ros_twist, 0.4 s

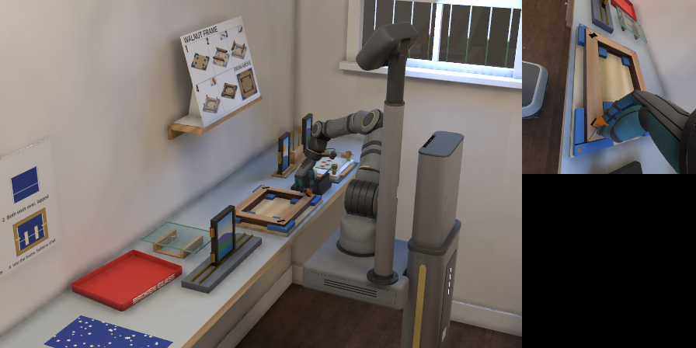R 369 -315 56, -18 -17 -97, 66 71 -25, 6, tips 13 30 105, 18 49 106, 3 50 105. Base. Camera -591 2002 1102, 41 -83 -37, -90 -44 0

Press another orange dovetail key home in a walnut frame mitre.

twist: {linear: {x: 0.002, y: 0.000, z: -0.010}, angular: {x: 0.04, y: -0.03, z: -0.04}}
gripper: {position: 0.000}
thumb: {thumb_x: 0.000, thumb_y: 0.000, thumb_z: 0.000}
index: {index_x: 0.000, index_y: 0.000, index_z: 0.000}
middle: {middle_x: 0.000, middle_y: 0.000, middle_z: 0.000}
cmd_vel: {linear: {x: 0.000, y: 0.000}, angular: {z: 0.000}}
